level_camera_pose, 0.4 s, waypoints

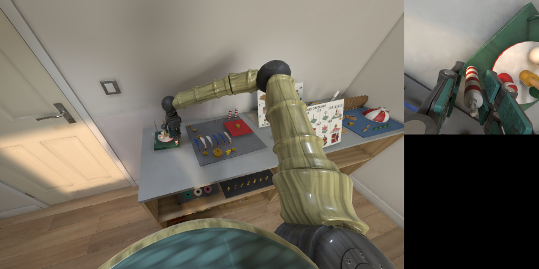R -172 591 632, -1 100 1, -65 -2 76, 30. Base. Head -21 42. Camera 1488, 0 68 74, 100 0 0
R457648408499600501435498576030 B500500500 E500500

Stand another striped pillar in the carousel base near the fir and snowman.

R459634410499600501435498576030
